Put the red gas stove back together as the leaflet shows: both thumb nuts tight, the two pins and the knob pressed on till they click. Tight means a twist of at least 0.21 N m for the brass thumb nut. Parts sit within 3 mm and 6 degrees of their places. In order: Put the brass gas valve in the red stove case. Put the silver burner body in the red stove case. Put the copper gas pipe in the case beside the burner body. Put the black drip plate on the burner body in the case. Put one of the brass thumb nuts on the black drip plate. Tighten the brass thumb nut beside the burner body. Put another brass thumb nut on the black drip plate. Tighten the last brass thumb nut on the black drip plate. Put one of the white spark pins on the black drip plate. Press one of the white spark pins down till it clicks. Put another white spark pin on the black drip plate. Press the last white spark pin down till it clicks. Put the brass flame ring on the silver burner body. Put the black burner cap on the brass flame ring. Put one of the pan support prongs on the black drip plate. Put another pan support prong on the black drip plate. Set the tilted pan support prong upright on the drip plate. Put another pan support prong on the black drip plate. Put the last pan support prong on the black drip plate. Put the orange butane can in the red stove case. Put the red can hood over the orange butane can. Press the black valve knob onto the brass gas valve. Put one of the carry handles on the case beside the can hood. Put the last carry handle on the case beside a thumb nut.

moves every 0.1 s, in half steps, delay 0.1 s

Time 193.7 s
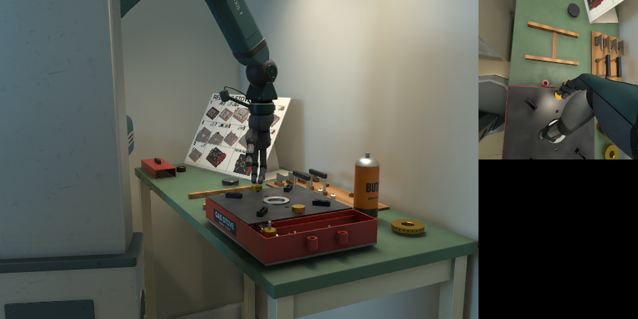C511 R509561537497580440504560580082t515498624i521595625m505596625e468434511

R522500505500386500500
R520500509500386500500
R518500514500386500500
R517500518500386500500
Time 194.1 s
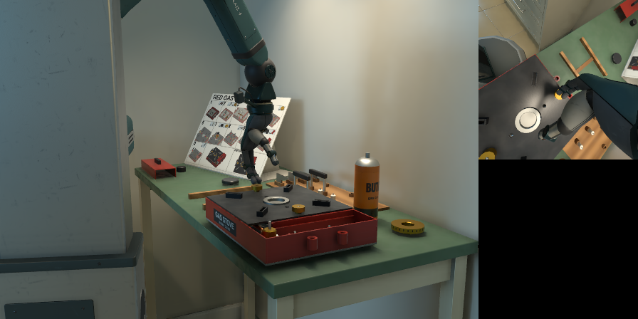C511 R515561539544580459442560555082t515498624i521595625m505596625e467434513

R512500521500386500500
R506500521500386500500
R501498523500386500500
R499500523500396500500
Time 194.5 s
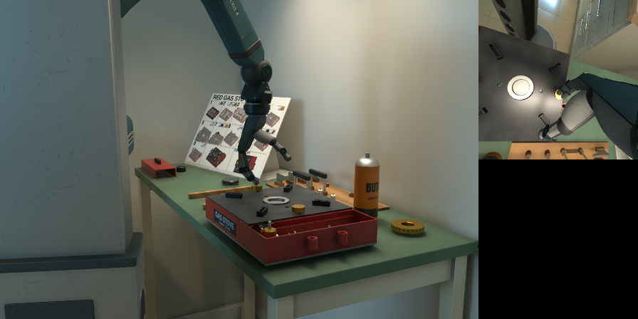C511 R518561546560580506421560492082t515498624i521595625m505596625e466433513

R500510515500436500500
R500518506500478500500
R502514501500496500500
Rm499500500
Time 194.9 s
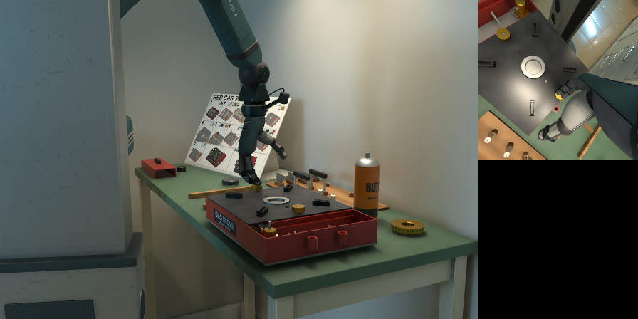C511 R517562549553580529430560461080t515498624i521593626m505595625e466434513

Ri500504500
hold
R504508501501510498500i500506499m500502500
R505508491501548498500i501506499
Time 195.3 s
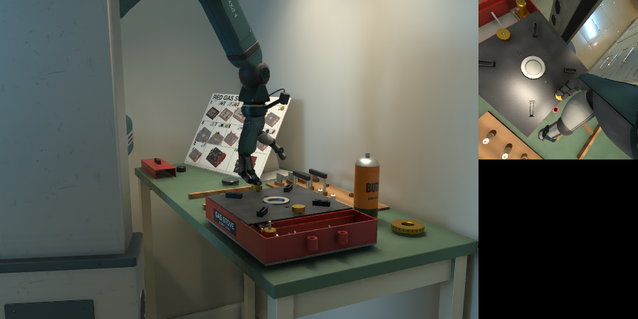C511 R517563549552581528429559461079t515498624i521591626m504594625e466435514

R506508481501590496500i501507499
R504508476501612496500i501508499
R499508477501616498500i501509499m500502501
R493508477501616498500i501510498m500502501
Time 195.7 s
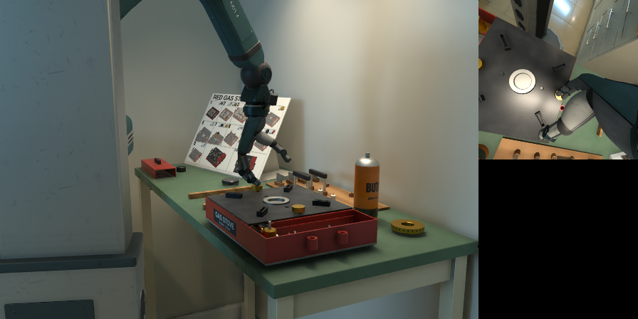C511 R518563544559580490421560512080t515498624i521591626m504594625e467435514

R488510477501618498500
R483510482501618498500i500510498
R480510485501616498500i500510498
R478510491500616500500i500511498
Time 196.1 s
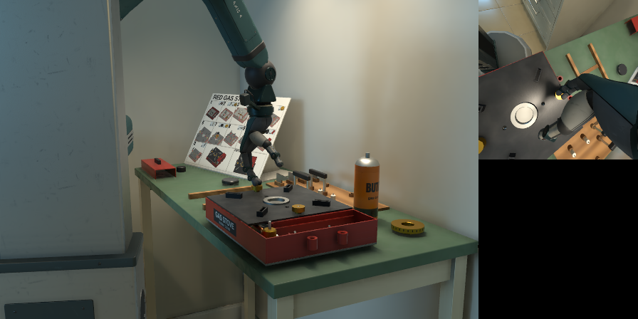C511 R514563539537580452451560563080t515498624i521592626m504594625e468435513

R477510495500618500500i500512498m499503501
R477508501500618500500
R477510507500616500500i500513498
R479510512499616502500
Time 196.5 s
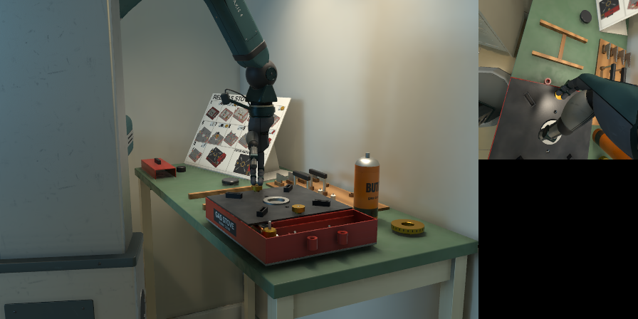C511 R506563538482580443525560576080t515498624i521592626m504594626e468434511

R482510515499614502500i500514497
R486510518499614502500m499504500
R491510522499614502500i500515497
R496510524499612502500i500515497
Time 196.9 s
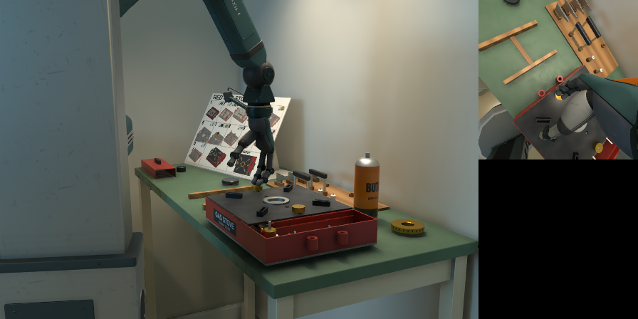C511 R501563543446581476574559533080t515498624i521592626m504594626e467433510

R501510523499612504500i500515496
R505510523499612504500i501516496
R510510522499612504500m500505499
R515510519499612502500i501516496
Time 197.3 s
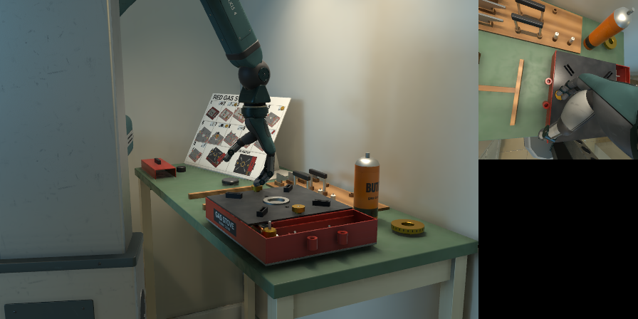C511 R502563550446580525574560469080t515498624i521593625m504594626e466432511

R518510516499612502500i501516496
R521510513499610502500i501517496
R523510507499610502500
R525510502499612502500i502516496m501504500
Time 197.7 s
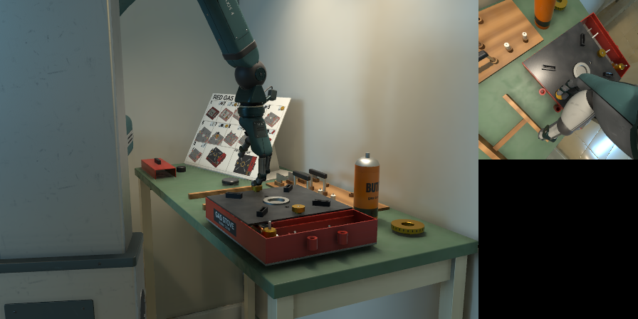C511 R507562554481580557527560425082t515498624i520594625m504596625e465432512

R524512497499612502500m501503500
R521512492499612502500
R520510490499604502500
R512502489500566500500m500502501
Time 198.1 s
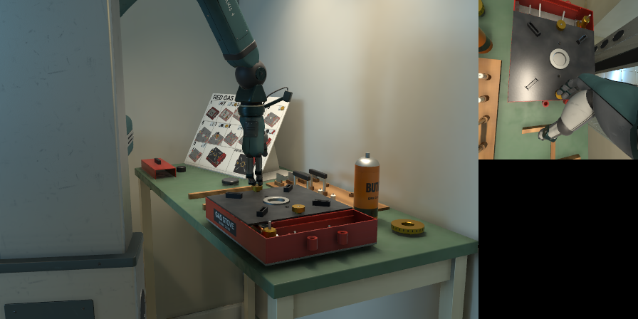C511 R514562553528580553463560429083t515498624i521595625m505597625e466434513

R502494494500518500500i501515497m500501501
R491494501500460500500m500499500
R483498507500414500500i501506499m500497500
R479502506501396498500i501500500
